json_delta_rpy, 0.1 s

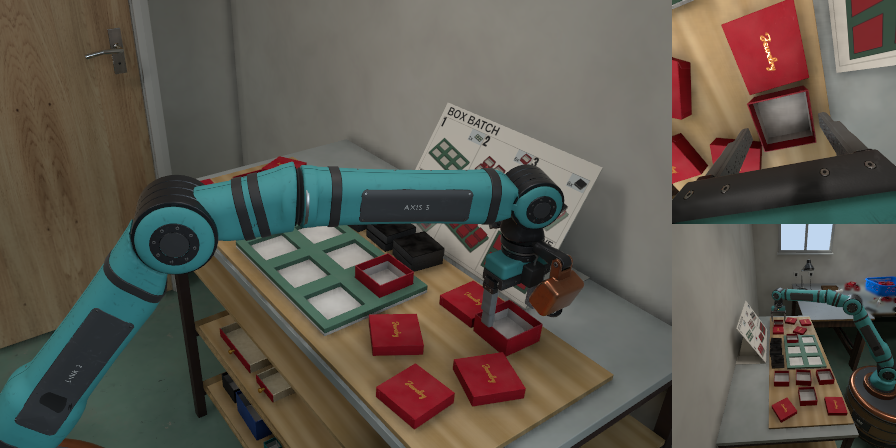R 951 -174 72, -1 0 -100, 98 18 -1, 93. Camera 348 -932 780, 30 81 -50, 94 -34 0

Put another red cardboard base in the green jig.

{"arm": {"position": {"x": -0.2, "y": 0.0, "z": -5.5}}}
